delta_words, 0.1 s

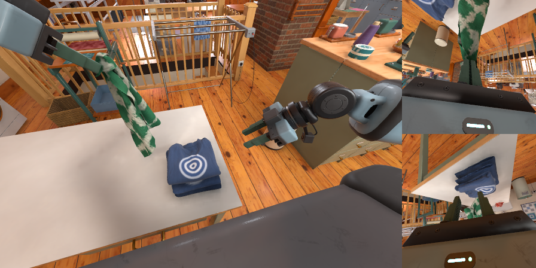R 146 346 273, -67 74 6, -10 0 -100, 40. L -222 127 289, 32 76 56, -82 -7 57, 3. Base. Head -15 50. Camera 1315, 0 77 64, 100 0 0

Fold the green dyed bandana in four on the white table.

R right 1 up 1 near 14 tipleft 4 L right 14 up 25 near 21 tipaway 2 ccw 1 tipright 3 open 3
